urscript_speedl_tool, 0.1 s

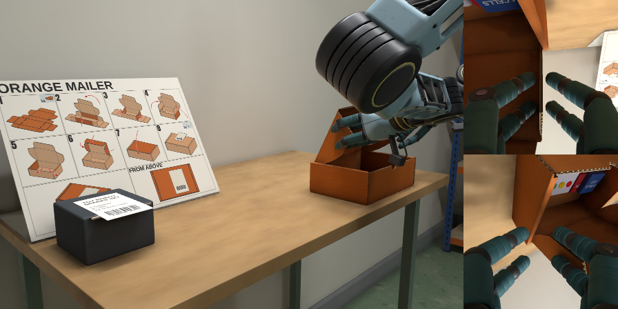R 418 162 1046, -77 64 -1, -41 -51 -76, 25, tips 18 -20 131, 19 21 131, -19 20 131, -19 -21 131. L 238 138 889, -55 39 74, -82 -7 -57, 10, tips 19 13 131, 19 -13 131, -19 -13 131, -19 14 131. Base. Camera 1057, 0 19 98, 100 1 0

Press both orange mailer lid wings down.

speedl(in_tool([0.000, 0.000, 0.000, 0.00, 0.00, 0.00]), a=5) # right
rq_move(198) # right
set_thumb([0.000, 0.000, 0.000]) # right
set_index([0.000, 0.000, 0.000]) # right
set_middle([0.000, 0.000, 0.000]) # right
set_ring([0.000, 0.000, 0.000]) # right
speedl(in_tool([0.000, 0.000, 0.000, 0.00, 0.00, 0.00]), a=5) # left
rq_move(255) # left
set_thumb([0.000, -0.019, 0.000]) # left
set_index([0.000, 0.020, -0.001]) # left
set_middle([0.000, 0.021, 0.000]) # left
set_ring([0.000, -0.016, 0.000]) # left
set_base([0.000, 0.000, 0.00])
